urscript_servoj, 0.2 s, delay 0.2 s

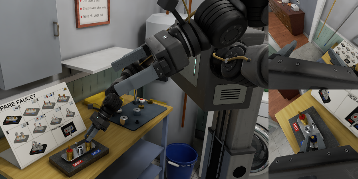R joints 34 43 -70 108 -19 -52 -103, 522 -188 89, 61 23 -75, 35 -94 0, 23. L joints 19 108 21 141 -62 -7 -31, 449 419 608, 87 -7 -48, -6 -100 4, 110. Torso joints 839. Base. Camera 509 860 758, -18 -91 -37, -98 19 2
servoj([0.6020, 0.7423, -1.2297, 1.8897, -0.3299, -0.9019, -1.7960]) # right
rq_move(202) # right
servoj([0.3278, 1.8828, 0.3651, 2.4671, -1.0764, -0.1148, -0.5483]) # left
rq_move(0) # left
set_torso([0.839])
set_base([0.000, 0.000, 0.0000])

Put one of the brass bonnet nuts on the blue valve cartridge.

servoj([0.5892, 0.7726, -1.2227, 1.9242, -0.3578, -0.9130, -1.7583]) # right
rq_move(122) # right
servoj([0.3289, 1.8830, 0.3651, 2.4698, -1.0770, -0.1153, -0.5459]) # left
set_base([0.000, 0.000, -0.0004])
